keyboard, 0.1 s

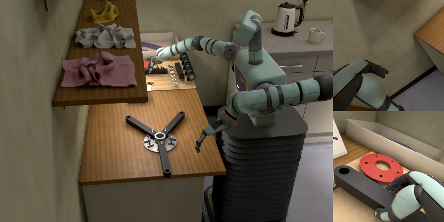R -118 1085 2237, -41 91 -4, -10 0 99, 34, tips 13 16 105, 18 63 105, 3 63 105. L 160 811 1040, 0 100 0, 96 0 28, 81, tips 13 10 103, 18 -89 104, 3 -90 105. Base. Camera 1123, 0 54 84, 100 0 0

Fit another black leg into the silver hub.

R> d1 x5 thumb 0 2 0 index 0 1 0 middle 1 4 0
